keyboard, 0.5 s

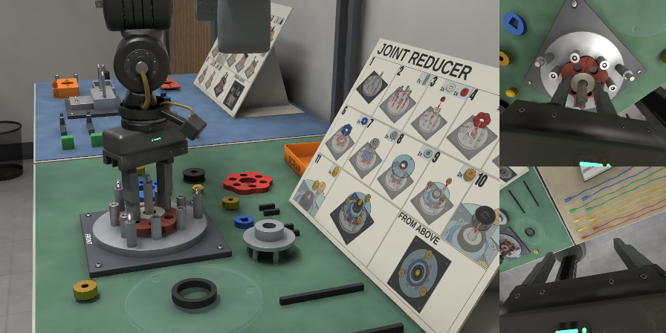R -12 28 308, 0 100 0, 16 0 -99, 110. L -142 349 795, 0 100 0, -71 0 -70, 42. Base. Camera 398, 0 34 94, 100 -1 0

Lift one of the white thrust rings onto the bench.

L> r42 x10
